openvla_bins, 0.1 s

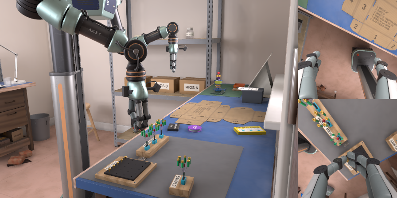R -35 86 847, 3 98 22, 51 17 -84, 0, tips 0 -9 145, 12 7 146, -12 9 146. L 147 -183 1607, 3 97 22, -6 22 -97, 126, tips 0 75 145, 12 -74 147, -12 -74 147. Base. Camera 389, -3 -97 -22

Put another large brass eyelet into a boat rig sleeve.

131 127 138 127 121 127 0 128 128 128 128 128 128 128 128 128 128 128 128 128 128 128 255 128 128 128 128 128 128 128 128 128 128 128 128
